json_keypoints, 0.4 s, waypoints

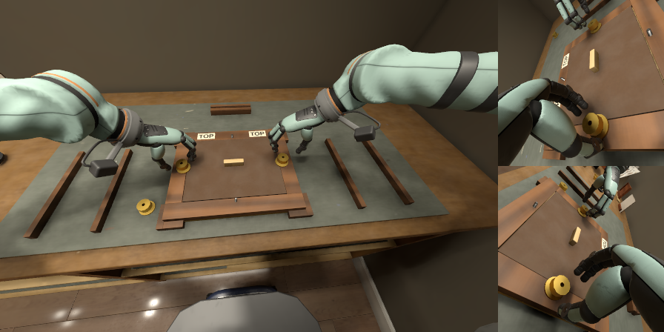R 494 -135 78, 1 1 -100, 24 97 1, 42, tips 13 12 104, 20 67 105, 6 67 105. L 483 125 65, 0 0 -100, -54 84 0, 42, tips 12 -12 104, 20 -67 105, 5 -67 105. Base. Camera 230 -8 378, 58 -8 -81, -9 -100 3
{"right": {"points": [493.0, -136.4, 198.0, 486.8, -165.2, 77.5, 501.8, -104.8, 78.4], "thumb": [13.0, 11.8, 104.3], "index": [19.9, 66.5, 105.1], "middle": [5.6, 66.7, 105.1]}, "left": {"points": [482.5, 125.0, 184.6, 465.9, 151.2, 64.6, 499.6, 98.8, 64.6], "thumb": [12.2, -11.9, 104.2], "index": [20.2, -67.1, 105.2], "middle": [5.5, -66.6, 105.3]}, "base": [0.0, 0.0, 0.000]}

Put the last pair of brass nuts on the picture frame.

{"right": {"points": [575.4, -237.2, 211.9, 568.5, -247.7, 88.6, 609.1, -201.3, 98.1], "thumb": [13.2, 11.7, 104.2], "index": [19.9, 66.6, 105.1], "middle": [5.5, 66.3, 105.5]}, "left": {"points": [449.0, 160.7, 210.0, 440.5, 175.1, 87.2, 473.1, 122.4, 94.6], "thumb": [11.9, -11.7, 104.4], "index": [20.2, -66.9, 105.1], "middle": [5.3, -67.3, 105.3]}, "base": [0.0, 0.2, 0.000]}
